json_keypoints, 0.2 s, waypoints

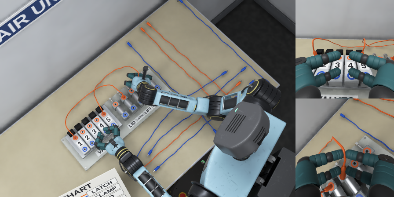R 588 -159 107, 57 -41 -71, -79 -51 -34, 0, tips 19 -7 110, 19 8 109, -19 8 108, -19 -14 108. L 582 137 111, 95 -25 -17, -26 -97 0, 13, tips 19 15 109, 19 -14 109, -19 -15 109, -19 15 109. Base. Camera 131 328 1703, 21 -25 -94, -84 -54 -4
{"right": {"points": [519.6, -109.8, 192.6, 595.7, -153.8, 110.3, 579.9, -164.0, 103.6], "thumb": [18.6, -7.1, 109.5], "index": [18.6, 7.8, 108.9], "middle": [-18.6, 8.5, 107.7], "ring": [-18.6, -14.1, 108.3]}, "left": {"points": [468.0, 167.6, 131.5, 578.1, 121.5, 110.8, 586.4, 153.2, 110.8], "thumb": [18.6, 14.6, 109.4], "index": [18.6, -14.4, 109.1], "middle": [-18.6, -15.0, 109.3], "ring": [-18.6, 15.1, 109.3]}, "base": [0.0, 0.0, 0.000]}

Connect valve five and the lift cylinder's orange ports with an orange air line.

{"right": {"points": [507.5, -105.3, 184.6, 597.7, -146.5, 116.2, 584.3, -159.8, 109.5], "thumb": [18.6, -1.4, 105.6], "index": [18.6, -0.5, 103.4], "middle": [-18.6, 2.9, 103.8], "ring": [-18.6, -7.6, 104.1]}, "left": {"points": [467.9, 167.5, 131.3, 578.0, 121.4, 110.8, 586.4, 153.2, 110.7], "index": [18.6, -14.3, 109.2], "middle": [-18.6, -15.1, 109.2], "ring": [-18.6, 15.8, 109.6]}, "base": [-0.1, 0.0, 0.000]}
